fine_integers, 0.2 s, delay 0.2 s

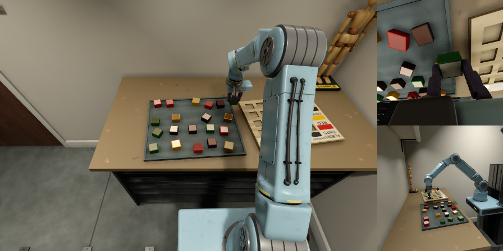R 631 -20 94, 1 0 -100, 8 -100 0, 35. Base. Camera 16 183 662, 63 -1 -78, -2 -100 0
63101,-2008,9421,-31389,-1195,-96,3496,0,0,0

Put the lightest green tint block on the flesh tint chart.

64848,-10333,8648,-31424,-1874,-54,0,3,-21,0
